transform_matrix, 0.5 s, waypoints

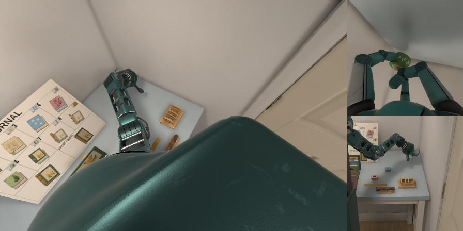R 679 -277 52, 68 -16 -71, 33 94 11, 41, tips 0 -31 145, -19 -11 99, -30 17 153. Base. Camera 74 -46 728, 32 -33 -89, -72 -69 0
matrix: -0.650 0.329 0.685 0.679 0.310 0.938 -0.156 -0.277 -0.693 0.111 -0.712 0.052; gripper: 0.041; thumb: 0.000 -0.031 0.145; index: -0.019 -0.011 0.099; middle: -0.030 0.017 0.153
base: 0.000 0.000 0.000

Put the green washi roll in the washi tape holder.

matrix: -0.185 0.587 0.788 0.682 0.719 0.627 -0.299 -0.264 -0.670 0.512 -0.538 0.071; gripper: 0.026; thumb: 0.000 -0.028 0.143; index: -0.018 -0.011 0.099; middle: -0.018 0.010 0.149
